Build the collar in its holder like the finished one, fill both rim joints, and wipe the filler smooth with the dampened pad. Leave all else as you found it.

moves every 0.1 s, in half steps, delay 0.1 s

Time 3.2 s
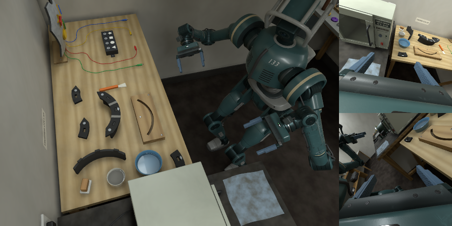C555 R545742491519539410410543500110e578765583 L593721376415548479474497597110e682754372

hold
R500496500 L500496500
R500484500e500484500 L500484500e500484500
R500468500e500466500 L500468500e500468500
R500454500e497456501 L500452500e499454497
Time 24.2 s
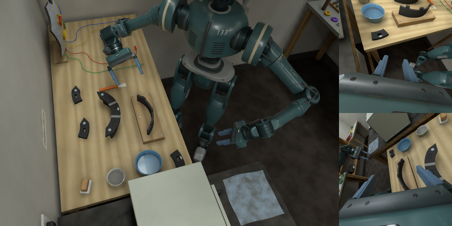C555 R468723451543561433411539478110e452731551 L572757397431570517524500597040e669722434

R447520494523530507464
R449520495521530506500
R451518496522530504477
R450516498521530503500
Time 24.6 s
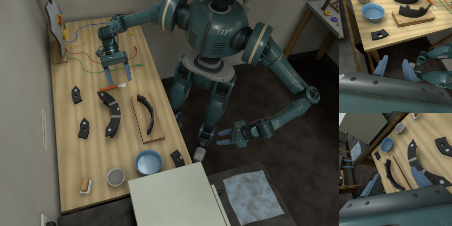C555 R456728450523575438407536509073e446722550 L572757397431570517524500597040e669722434

R450516498521532502500
R452516498520532501500
R455514500520532501500
R455514500519532498500
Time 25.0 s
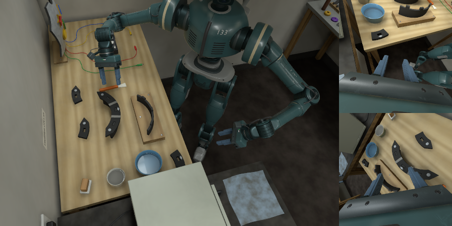C555 R446731450510583445411532532068e444719547 L572757397431570517524500597040e669722434

R455512500517534497500
R457514501515534496500
R458512504515534496500
R458512504515534496500
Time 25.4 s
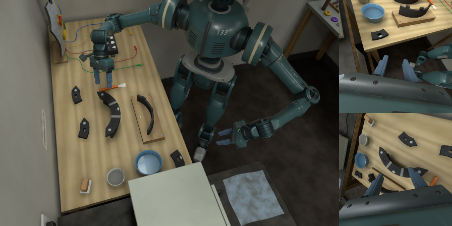C555 R436734450499590456425528560068e442718541 L572757397431570517524500597040e669722434

R460512505513536495500
R461514503512536495500
R462512506512536495500
R463512506511536496500
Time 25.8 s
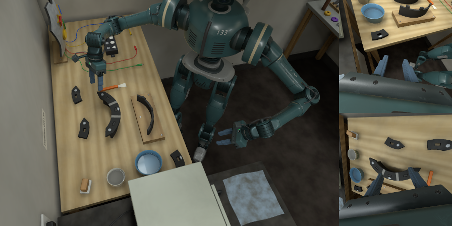C555 R427736451492594466445525580068e442718537 L572757397431570517524500597040e669722434

R463512506509536495500
R463512506509536495500
R465512507507536495500
R465514507506538496500
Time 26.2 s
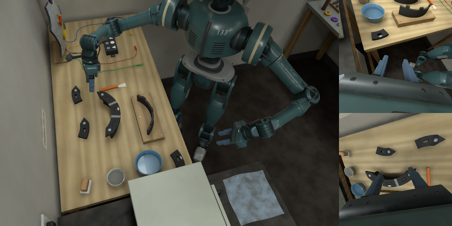C555 R420739453488596475469520593068e441718533 L572757397431570517524500597040e669722434

R466512510505538498500
R468512511505536498500
R468512511506536496500
R469514509505538498500
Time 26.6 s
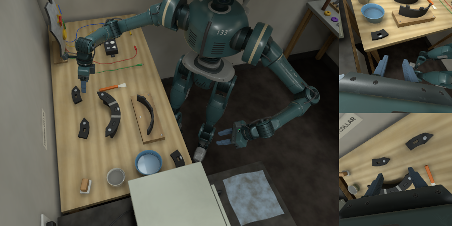C555 R413741455484597482493517598068e442718531 L572757397431570517524500597040e669722434

R471514510505538498500
R471516513504536500500
R471514514506538501500e496492494
R473516514506538501500e497492492
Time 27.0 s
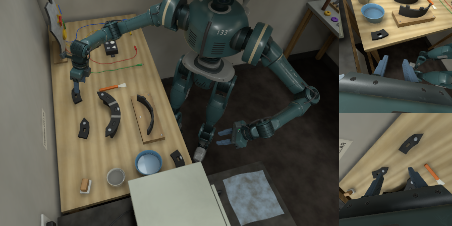C555 R407745457482598490521513597068e442718528 L572757397431570517524500597040e669722434

R472516515505538503500
R475518514505536503500
R477518515506536501500e495488491
R476520517508536502500e495488491
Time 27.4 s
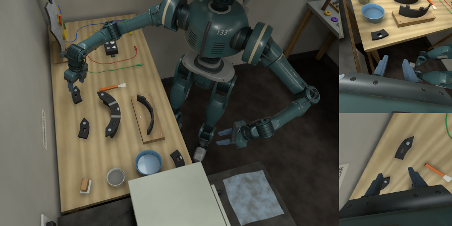C555 R402748461479598500547509588068e441718526 L572757397431570517524500597040e669722434

R475522519507538504500e499496488
R480526519509536504500e499494488
R480526519509536504500e498492486
R479530521510536503500e502498483
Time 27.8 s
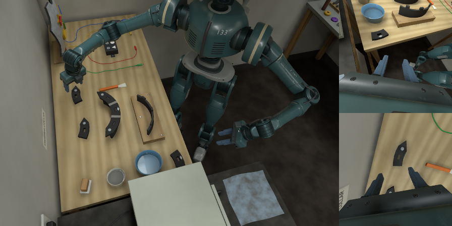C555 R396754465479597514571505570068e441715523 L572757397431570517524500597040e669721434

R483536521510536503500e500498478
R483542521512534504500e502498479
R483550521512534504500e505504471
R486564520512532504500
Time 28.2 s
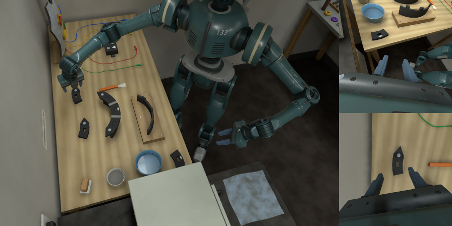C555 R393761469482595526586502552068e441715520 L572757397431570517524500597040e669722434

R490576515510526503500
R495566511508516502500
R497548505504508500500
R499526502
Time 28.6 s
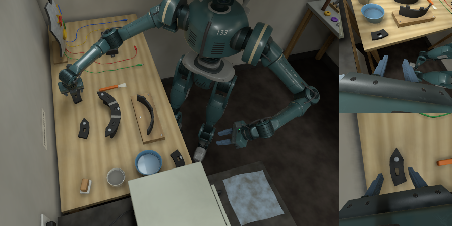C555 R391777472487593535593500536068e444719512 L572757397431570517524500597040e669722434

hold
hold
hold
R498514508497502501495
R497528514497504501492
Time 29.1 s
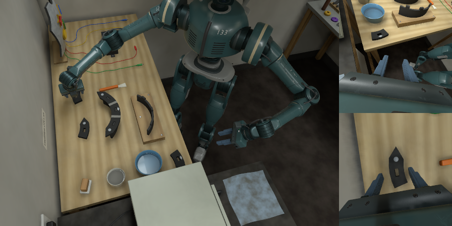C555 R391778472487593535593500536068e445719511 L572757397431570517524500597040e669722434

R497532514
R498526508
R500514504
hold
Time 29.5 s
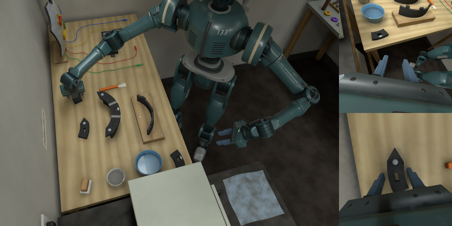C555 R390783475487593534594501534060e445721513 L572757397431570517524500597040e669722434

hold
R500502500500500500478
hold
hold
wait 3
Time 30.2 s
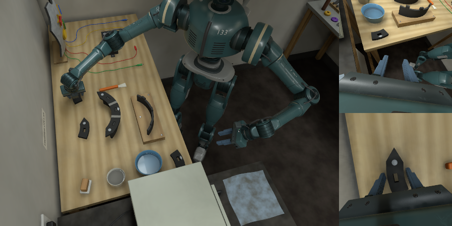C555 R391784475487593534594500534046e445721513 L572757397431570517525500597040e669722434

hold
hold
R497498501
R497484501500500500496
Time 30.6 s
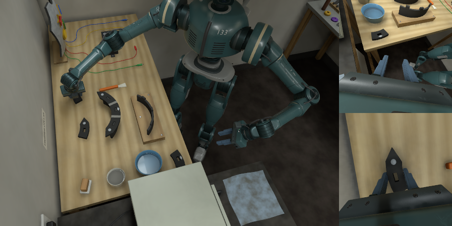C555 R391784475487593534594500534041e445721513 L572757397431570517524500597040e669722434

R500468500
R500464500
R500470500
R500482500
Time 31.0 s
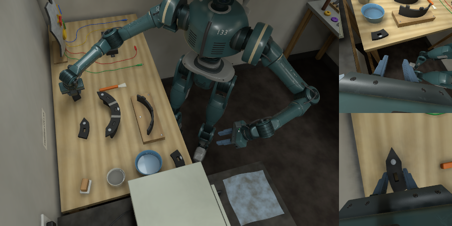C555 R390777475487593534594500535040e444719515 L572757397431570517525500597040e669722434

hold
hold
hold
R505474485500492500500
R511448470500482500500
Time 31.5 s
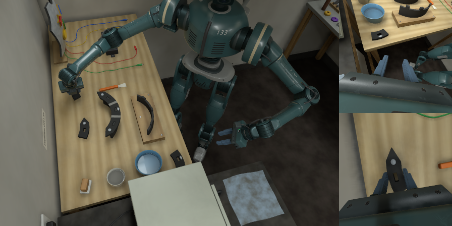C555 R391776475487593534594500535039e443718515 L572757397431570517524500597040e669722434

R519442453500472500500
R526456444500466500500
R530468439498462499500
R531478442498462499500
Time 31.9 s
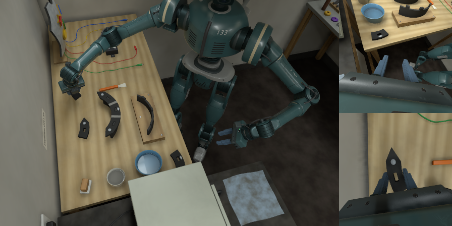C555 R394766466481593531586500551039e443716513 L572757397431570517524500597040e669722434

R533482443500462500500e500488487
R534486445500462500500
R536488449498462499500
R540492451498462499500
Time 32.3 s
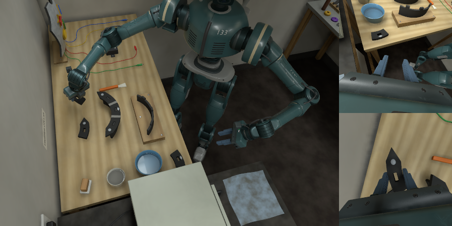C555 R402762453472593523565501576039e443714510 L572757397431570517524500597040e669722434

R542492451498462499500
R543494454498462499500
R546494456500460500500
R549496459500460500500
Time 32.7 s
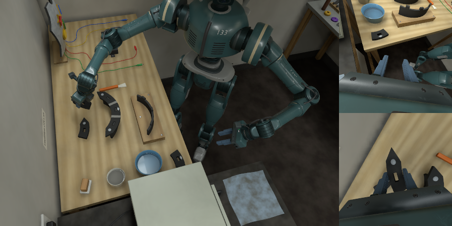C555 R409760444468594514545502589039e444715508 L572757397431570517525500597040e669722434

R551496460498462499500
R552498463498462499500
R553500466500462500500
R556500468500462500500
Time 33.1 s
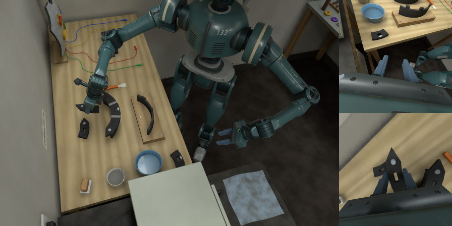C555 R421759434465594503513502599039e445716506 L572757397431570517525500597040e669722434

R557500470498462499500
R561500472499462497500
R562500475501462498500
R565500476500462500500
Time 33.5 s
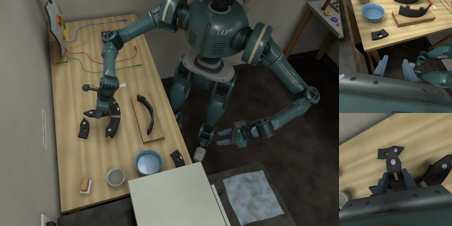C555 R433759428466594493485502599039e446717505 L572757397431570517525500597040e669722434

R566502479498462499500
R569504483498462499500
R570502485500462500500
R571502486500462500500
